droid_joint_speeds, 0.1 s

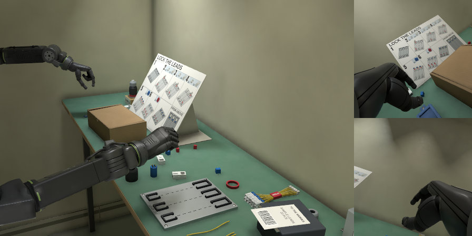R joints 37 71 -36 95 -41 -2 136, 637 -374 164, 76 41 -50, 60 -14 79, 18, tips 12 18 104, 13 60 105, 5 36 62, -8 34 55, -18 33 50. L joints 98 76 -93 102 90 -38 20, 579 320 146, 24 -30 -92, -94 16 -30, 11, tips 13 -23 105, 13 -55 106, 6 -37 63, -8 -34 56, -18 -32 50. Torso joints 584. Base. Camera 236 -1198 593, 42 83 -36, 90 -44 3

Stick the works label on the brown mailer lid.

[-0.02, -0.03, 0.03, -0.04, -0.01, 0.03, -0.01, 0.78, 0.000, 0.000, 0.000, 0.000, 0.000, 0.000, 0.000, 0.000, 0.000, 0.000, 0.000, 0.000, 0.000, 0.000, 0.000, 0.00, -0.03, 0.00, -0.01, -0.02, 0.00, 0.02, 0.87, 0.000, 0.000, 0.000, 0.000, 0.000, 0.000, 0.000, 0.000, 0.000, 0.000, 0.000, 0.000, 0.000, 0.000, 0.000, 0.000, 0.014, -0.019, 0.00]
